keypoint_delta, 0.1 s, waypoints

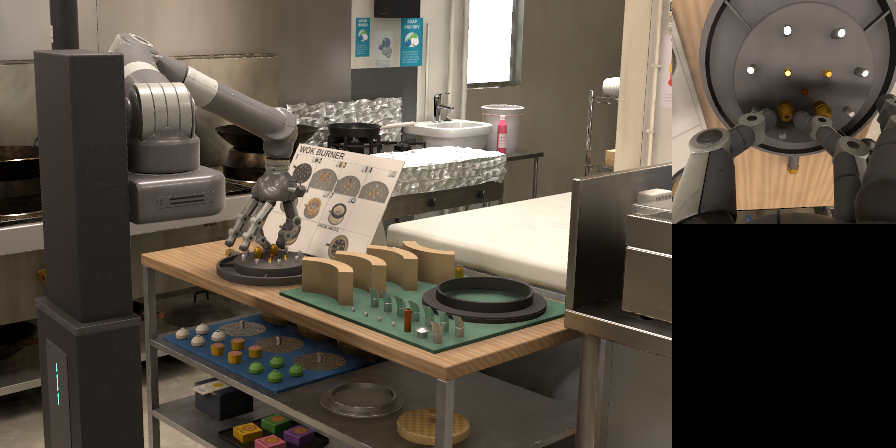R -148 561 2404, -5 100 -4, -77 -6 -64, 20, tips 0 -21 174, 30 110 168, 0 21 177, -30 110 168. Camera 632, 0 21 98, 100 -1 0

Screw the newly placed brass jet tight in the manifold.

R496497497494498511523501499t500500500i500501500m500499500r500501500
